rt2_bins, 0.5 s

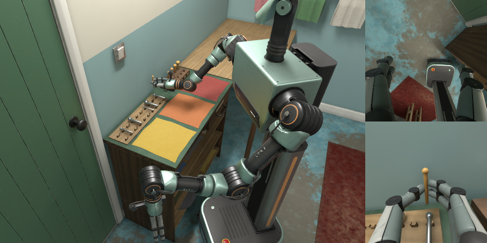R 401 -653 914, 81 -57 -14, -59 -79 -18, 2, tips 0 -10 145, 12 10 146, -12 10 146. L 545 237 894, 0 0 -100, 0 -100 0, 126, tips 0 75 145, 12 -74 147, -12 -74 147. Base. Camera 581 764 1828, -19 -73 -66, -97 24 1

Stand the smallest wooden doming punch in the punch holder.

0 84 75 120 100 134 61 255 128 128 128 128 128 128 128 128 128 128 128 128 128 128 128 0 128 128 128 128 128 128 128 128 128 128 128 128
